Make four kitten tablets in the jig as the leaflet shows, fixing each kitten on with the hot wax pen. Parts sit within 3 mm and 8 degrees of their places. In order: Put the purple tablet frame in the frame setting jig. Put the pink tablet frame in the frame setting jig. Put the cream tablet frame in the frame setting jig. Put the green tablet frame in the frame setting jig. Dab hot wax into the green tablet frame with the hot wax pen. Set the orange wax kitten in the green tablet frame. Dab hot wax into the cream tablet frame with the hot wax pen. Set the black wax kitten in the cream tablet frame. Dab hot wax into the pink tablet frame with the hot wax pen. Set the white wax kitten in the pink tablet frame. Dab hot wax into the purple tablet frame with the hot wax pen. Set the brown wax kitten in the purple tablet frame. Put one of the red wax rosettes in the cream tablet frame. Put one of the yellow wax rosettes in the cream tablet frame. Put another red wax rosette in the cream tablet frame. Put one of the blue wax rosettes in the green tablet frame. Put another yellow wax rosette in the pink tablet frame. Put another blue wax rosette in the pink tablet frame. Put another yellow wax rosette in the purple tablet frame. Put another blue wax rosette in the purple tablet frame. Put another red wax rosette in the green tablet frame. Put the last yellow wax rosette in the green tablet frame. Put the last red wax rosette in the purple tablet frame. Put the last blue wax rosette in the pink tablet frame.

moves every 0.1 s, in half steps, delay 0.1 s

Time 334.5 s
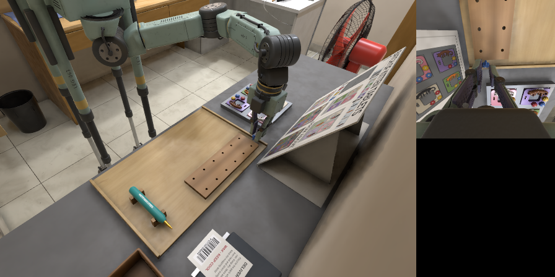C547 R542620373499600499429500570014e510573457

R475498485494500505500
R481508489
R490512494
R496510497
R500506500
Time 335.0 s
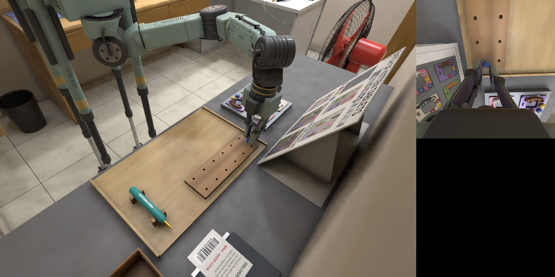C547 R538621370497600496429500570014e510575456

hold
hold
hold
R500500500500500500510
R500500500500500500508
hold
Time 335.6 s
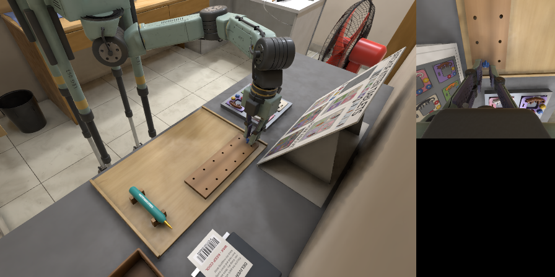C547 R538621370497600496429500570016e511575457

hold
R500498500
R500494500
R500490500
R500486500
